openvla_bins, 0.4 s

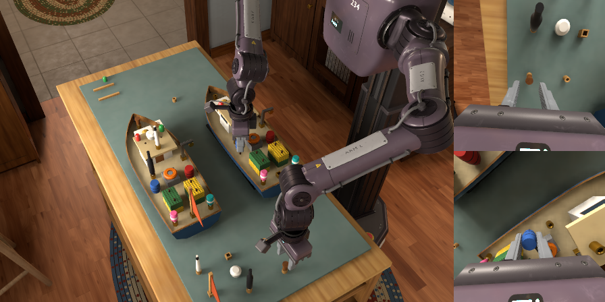R 40 -22 1367, 2 66 75, 1 -75 66, 27. L 153 272 1162, 1 66 75, -49 -65 58, 38. Base. Camera 1135, -1 -66 -75

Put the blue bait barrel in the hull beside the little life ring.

129 131 131 128 128 128 43 128 131 131 128 128 128 88 128 128 128
